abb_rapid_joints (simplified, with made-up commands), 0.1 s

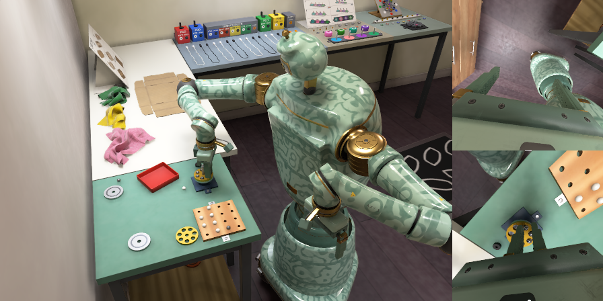R joints 98 46 -85 128 124 -114 -21, 414 -166 72, 0 0 -100, 64 77 0, 17. L joints 87 84 -58 144 151 -128 107, 313 319 136, -9 0 -100, 0 -100 0, 110. Torso joints 213. Base. Camera 843 780 924, -38 -71 -59, -87 50 -4
T_ROB_R: MoveAbsJ [97.8,45.9,-85.1,128.0,124.4,-114.1,-21.0], v10, fine, tool0;
T_ROB_R: g_MoveTo 17.0;
T_ROB_L: MoveAbsJ [86.8,84.5,-58.2,143.8,151.3,-128.2,106.7], v10, fine, tool0;
T_ROB_L: g_MoveTo 110.0;
Set_torso [212.5];
Set_base [0.0,0.0,0.0];

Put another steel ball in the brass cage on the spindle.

T_ROB_R: MoveAbsJ [98.5,36.8,-85.2,123.2,125.2,-115.0,-24.0], v400, fine, tool0;
T_ROB_R: g_MoveTo 23.0;
